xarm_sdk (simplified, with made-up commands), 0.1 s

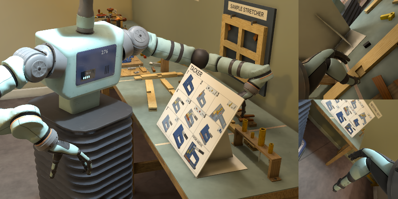R 401 -340 118, 0 0 -100, 50 87 0, 81, tips 13 -10 103, 18 89 104, 3 90 105. L 468 434 60, 0 0 -100, 50 87 0, 56, tips 13 -5 105, 18 -74 106, 4 -74 105. Base. Camera 1165 -820 693, -64 67 -37, 72 69 0
right.set_servo_cartesian([401.1, -339.5, 118.4, 179.9, 0.1, 149.9])
right.set_gripper_position(850)
right.move_thumb(12.6, -10.4, 103.3)
right.move_index(17.8, 89.0, 104.3)
right.move_middle(3.4, 89.6, 105.3)
left.set_servo_cartesian([467.9, 433.8, 60.0, -179.8, 0.0, 150.1])
left.set_gripper_position(587)
left.move_thumb(12.8, -5.3, 104.7)
left.move_index(17.6, -73.5, 105.5)
left.move_middle(3.6, -73.5, 105.2)
base.move(0.0, 0.0, 0.0)

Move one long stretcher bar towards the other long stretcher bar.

right.set_servo_cartesian([401.2, -339.6, 118.1, 179.9, 0.0, 149.9])
left.set_servo_cartesian([466.2, 433.7, 53.0, -180.1, 0.0, 149.9])
left.set_gripper_position(543)
left.move_thumb(12.8, -9.8, 104.7)
left.move_index(17.6, -70.5, 105.5)
left.move_middle(3.6, -71.5, 105.2)
base.move(0.1, 0.0, 0.0)
